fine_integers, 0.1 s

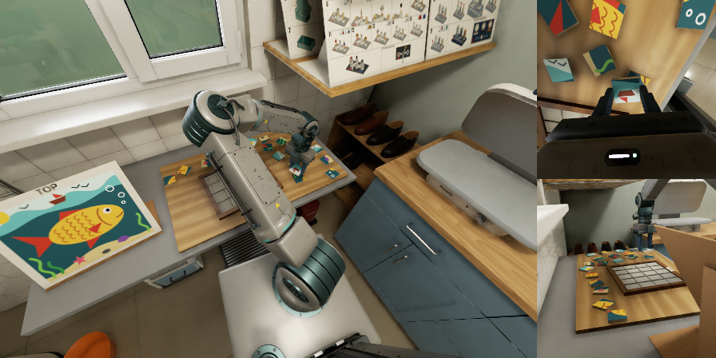R 463 -182 908, 0 0 -100, -88 -48 0, 47. Camera -6 124 1537, 57 -21 -79, -35 -94 0
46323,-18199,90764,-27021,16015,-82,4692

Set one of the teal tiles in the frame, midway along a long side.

45628,-11737,90956,-29385,11074,-79,3714
